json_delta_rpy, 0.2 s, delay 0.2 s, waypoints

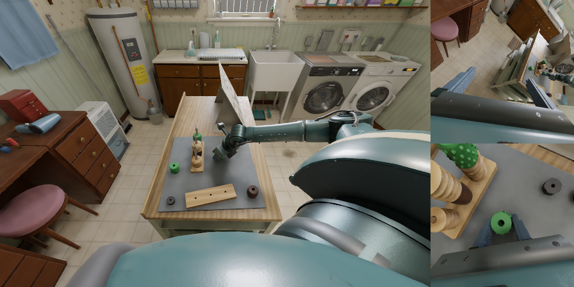R 496 -318 28, 45 9 -89, 20 -98 0, 42. L 355 413 347, 65 -41 -64, -23 -91 35, 110. Base. Head -32 44. Camera 98 -44 573, 61 -38 -70, -54 -84 0

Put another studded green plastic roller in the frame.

{"right": {"position": {"x": 0.0, "y": 0.0, "z": 10.0}, "rotation": {"roll": -0.1, "pitch": -0.1, "yaw": 0.0}, "grip": 0.32}, "left": {"position": {"x": 0.2, "y": 0.1, "z": 0.9}}, "base": {"forward": 0.0, "left": 0.1, "turn_left": 0.0}, "head": {"pan": 0.1, "tilt": 0.0}}
